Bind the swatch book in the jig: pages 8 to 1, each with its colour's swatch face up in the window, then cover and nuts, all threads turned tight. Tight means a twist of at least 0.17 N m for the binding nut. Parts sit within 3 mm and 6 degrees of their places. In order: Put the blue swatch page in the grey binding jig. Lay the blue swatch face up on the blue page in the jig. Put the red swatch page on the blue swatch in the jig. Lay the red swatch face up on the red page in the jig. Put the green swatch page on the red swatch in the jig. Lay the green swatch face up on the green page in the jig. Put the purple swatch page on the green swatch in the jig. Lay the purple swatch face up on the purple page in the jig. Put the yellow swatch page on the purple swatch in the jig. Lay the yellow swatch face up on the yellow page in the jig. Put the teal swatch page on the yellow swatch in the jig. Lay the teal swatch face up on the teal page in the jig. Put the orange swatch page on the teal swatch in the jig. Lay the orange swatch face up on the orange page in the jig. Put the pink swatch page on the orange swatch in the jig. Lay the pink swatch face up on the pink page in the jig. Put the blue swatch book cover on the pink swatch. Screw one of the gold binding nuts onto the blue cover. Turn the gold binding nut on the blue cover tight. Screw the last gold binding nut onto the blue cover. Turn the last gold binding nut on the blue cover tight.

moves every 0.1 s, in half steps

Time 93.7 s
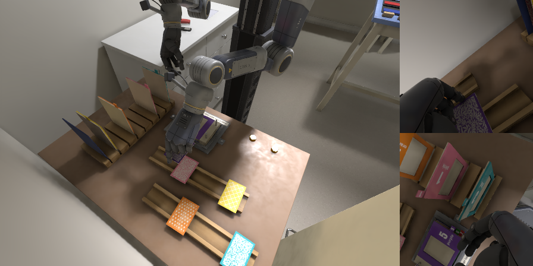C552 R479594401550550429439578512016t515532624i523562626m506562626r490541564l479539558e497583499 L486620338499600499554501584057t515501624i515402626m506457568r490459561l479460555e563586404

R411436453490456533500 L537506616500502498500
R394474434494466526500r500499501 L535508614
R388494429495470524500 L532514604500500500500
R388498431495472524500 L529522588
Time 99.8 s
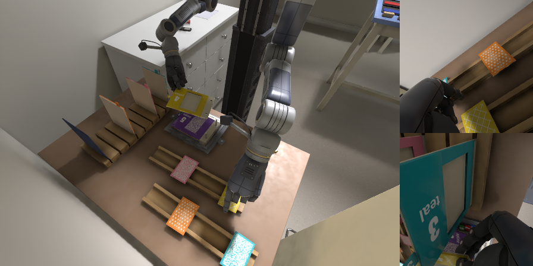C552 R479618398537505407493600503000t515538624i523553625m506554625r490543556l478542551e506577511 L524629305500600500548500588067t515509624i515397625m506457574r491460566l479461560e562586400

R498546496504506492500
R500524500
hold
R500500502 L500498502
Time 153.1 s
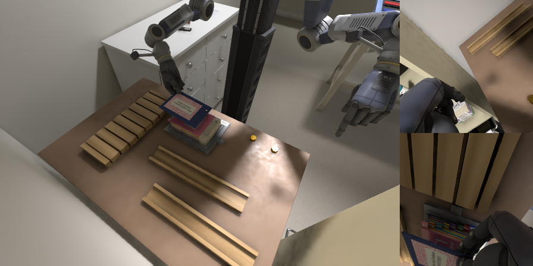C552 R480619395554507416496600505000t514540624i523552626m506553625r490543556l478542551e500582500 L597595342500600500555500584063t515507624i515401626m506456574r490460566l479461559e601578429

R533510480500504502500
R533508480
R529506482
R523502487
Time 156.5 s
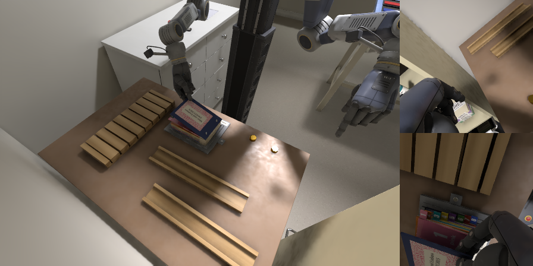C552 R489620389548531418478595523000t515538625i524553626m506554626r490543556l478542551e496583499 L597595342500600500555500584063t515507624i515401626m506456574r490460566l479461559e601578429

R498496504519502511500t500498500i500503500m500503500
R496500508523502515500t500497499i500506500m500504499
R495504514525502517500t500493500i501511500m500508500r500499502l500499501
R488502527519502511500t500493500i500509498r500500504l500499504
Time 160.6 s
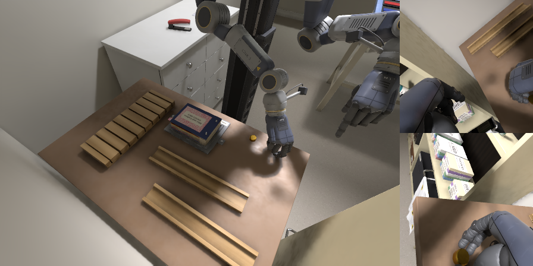C552 R566639347500600500529500404021t515529625i523566625m506564626r490540566l478539560e509566430 L597595341500600500555500584063t515507624i515401626m506456574r490460566l479461559e601578429

Rt500502500i501496500m500495500
Ri500501500m500499499
R500500504t500506498i499499499m500498498l501500499
Rt501511497i499497499m500496498r500500497l501500497
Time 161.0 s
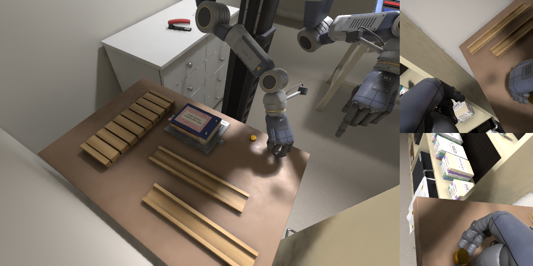C552 R566639347500600500529500404019t516530624i524565625m506564625r490540566l479539559e509566430 L597595341500600500555500584063t515507624i515401626m506456574r490460566l479461559e601578429

Rt501513496i499495499m500494498
Rt500511497r500500497l501500497
Rr500500497l501500498
Ri500495499l500500498
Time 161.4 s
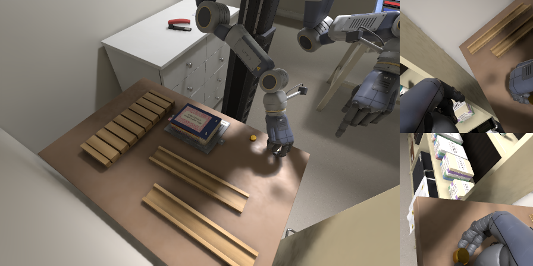C552 R566639347500600500529500404018t516532624i523565625m506563625r490540562l479539556e509566430 L597595341500600500555500584063t515507624i515401626m506456574r490460566l479461559e601578429

Rr500500497l500500498
hold
Rr500501497l500501498
hold
hold
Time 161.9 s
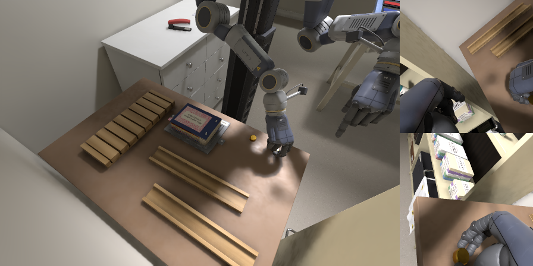C552 R566639347500600500529500404018t516531624i524565625m506563625r490541558l479540553e509566430 L597595341500600500555500584063t515507624i515401626m506456574r490460566l479461559e601578429

R498476502r500501498l500501498
R492458502498496500500
R468458504500480500500
R438468508500462502500r499502499l500501499
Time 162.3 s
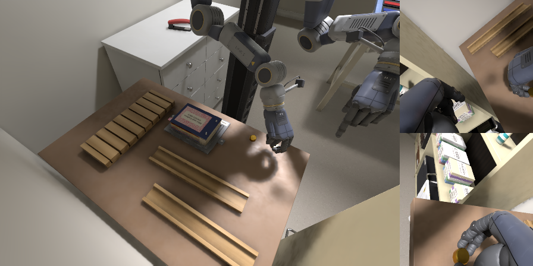C552 R561631348499600500539500408018t516531624i524565625m506563625r490542556l478541551e504569432 L597595341499600500555500584063t515507624i515401626m506456574r490460566l479461559e601578429

R407468512500448504500
R387466515500440506500
R379468515500434504500
R379470513502430504500
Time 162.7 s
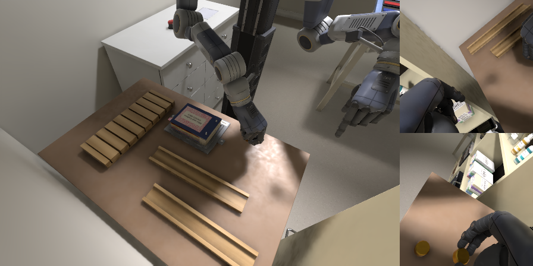C552 R537625350496600499575502434018t516531624i524565625m506563625r490543556l478542551e488575437 L596595341500600500555500584063t515507624i515401626m506456574r490460566l479461559e601578429

R378470507504424502500
R380472503504420498500
R394476502504426494500
R414482501504438494500
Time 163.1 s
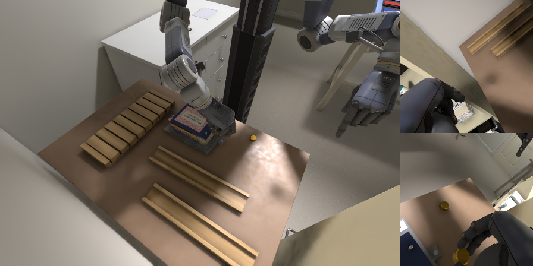C552 R513620351499600499599500484018t516531624i524565625m506563625r490543556l478542551e477568429 L597595341500600500555500584063t515507624i515401626m506456574r490460566l479461559e602578429

R438494502502456498500
R460506504500472500500
R480506505500486500500
R492500504
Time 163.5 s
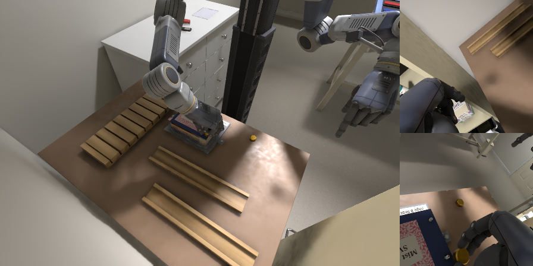C552 R505620351501600499600499503018t516531624i524565625m506563625r490543556l478542551e475560422 L597595341500600500555500584063t515507624i515401626m506456574r490460566l479461559e601578429

hold
R500500502500500502500
hold
R500498504
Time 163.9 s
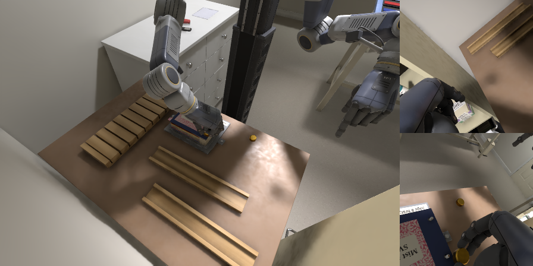C552 R505620351500600500600500503018t516531624i524565625m506563625r490543556l478542551e475560422 L597595341500600500555500584063t515507624i515401626m506456574r490460566l479461559e601578429

hold
hold
R499504510
R497508516502500500500
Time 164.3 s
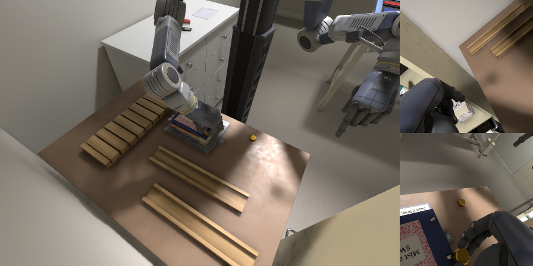C552 R505621352500600500600500503018t516531624i524565625m506563625r490543556l478542551e475561422 L597595341500600500555500584063t515507624i515401626m506456574r490460566l479461559e601578429

R497510518502500502500
R499510514i499494498
R498510508
R498508504
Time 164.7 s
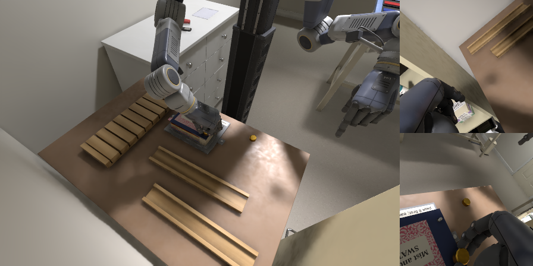C552 R505624354499600501600501503017t515531624i524564625m506563625r490543556l478542551e474563424 L597595341500600500555500584063t515507624i515401626m506456574r490460566l479461559e601578429

R500508504
R500506502
hold
R500500504
hold
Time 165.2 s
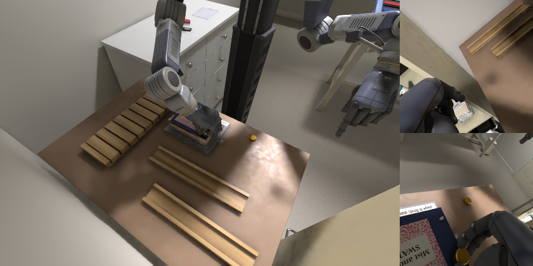C552 R505625354499600501600501503017t515531624i524564625m506562625r490543556l478542551e475563424 L597595341500600500555500584063t515507624i515401626m506456574r490460566l479461559e602578429

hold
R500500502500538500500
R498500502500576500500
R498500504500594500500
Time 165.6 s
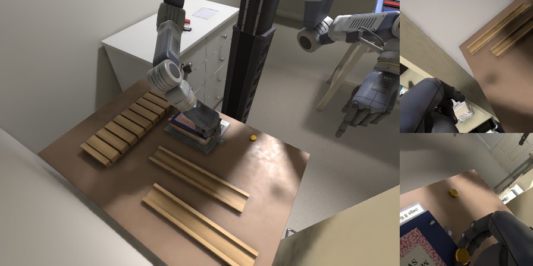C552 R505625354499600501594501467017t515531624i524564625m506562625r490543556l478542551e474570432 L597595341500600500555500584063t515507624i515401626m506456574r490460566l479461559e602578429

R498500504500604500500
R500500504500608500500e537554588
R500500502498608500500t502510497e561542577
R500500502498608500500e574530562
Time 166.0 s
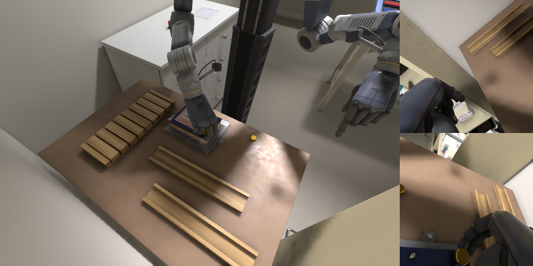C552 R505625354501600502542501409017t514531624i524563625m506562625r490543556l478542551e481582451 L597595341500600500555500584063t515507624i515401626m506456574r490460566l479461559e602578429

R498500502498606500500e575516544
R498500502500604500500e572506524
R498500502500602502500e568496504
R500500504500600502500
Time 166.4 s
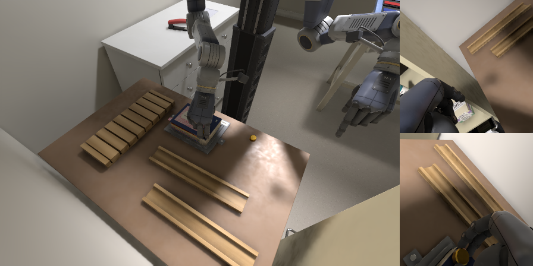C552 R505625355502600501466502406017t515531624i524563625m506562625r490543556l478542551e497583456 L597595341500600500555500584063t515507624i515401626m506456574r490460566l479461559e602578429

R500500504500602502500t502512497i499496499m500497499
R498500502500610502500
R500500502500614502500
R500500502500614500500
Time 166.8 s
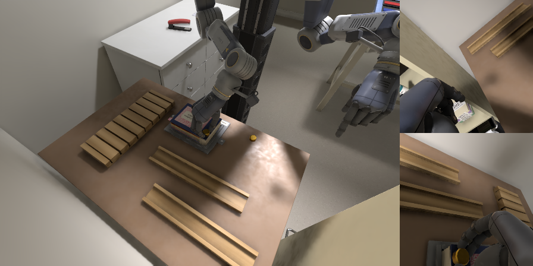C552 R505625355502600499408501461017t515531624i524563625m506562625r490543556l478542551e507577445 L597595342500600500555500584063t515507624i515401626m506456574r490460566l479461559e601578429

R500500500500594502500t502507498i499498499m500498499
R498498500500548508500t500501500i500499500m500499500
R498496500501498512500t501499500i500501500m500501500
R498498500500448506500t501498500i500503500m500503500e491536547
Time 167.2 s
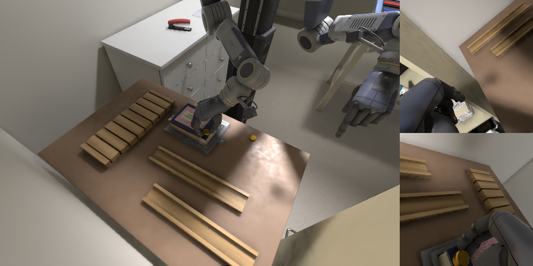C552 R505625354496600499402496482021t514528625i524564625m506563625r490543556l478542551e513568435 L597595341500600500555500584063t515507624i515401626m506456574r490460566l479461559e601578429

R498500502500412502500t501498500i500504500m500504500
R498500506500394500500i500502500
R500498506500388500500
R498498502500390500500i500499500
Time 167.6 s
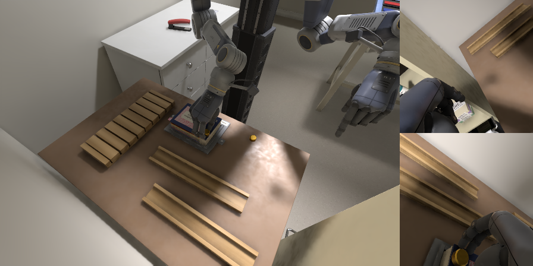C552 R505625355498600497444496418025t515526625i524566625m506566625r490543556l478542551e503581453 L596595342500600500555500584063t515507624i515401626m506456574r490460566l479461559e601578429

R500498500498394500500t500499500m500502500r500499501l500499501e430524542
R502498500498400500500i500501501r500499502l501497503e425514523
R502500504500404498500r500498506l501498505e432504504
R500500502500404498500i500502500m500501500r500499504l501499503e437496486
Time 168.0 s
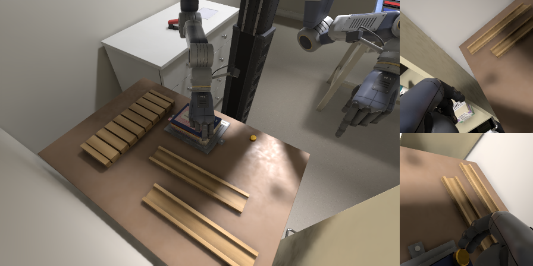C552 R505625354500600496515496401027t515525625i524567625m506568625r490541560l478540554e489584459 L597595341500600500555500584063t515507624i515401626m506456574r490460566l479461559e602578429

R498500502500406498500i500501500r500499507l500501504
R498500502500410498500l500499504
R498498502500404498500
R498498500500394498500l501499502
